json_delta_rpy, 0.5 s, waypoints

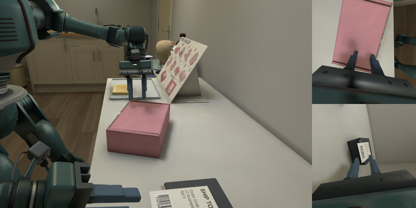R 594 -408 909, 78 51 -36, 35 12 93, 29. L 503 33 917, 10 -29 -95, -99 0 -11, 36. Base. Camera 667 -641 1179, -13 91 -39, 99 16 3

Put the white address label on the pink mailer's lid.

{"right": {"position": {"x": 0.1, "y": 0.0, "z": -0.1}}, "left": {"position": {"x": 44.2, "y": 46.9, "z": 30.5}, "rotation": {"roll": -2.6, "pitch": -8.6, "yaw": -0.2}, "grip": 0.01}, "base": {"forward": 0.0, "left": 0.1, "turn_left": 0.0}}
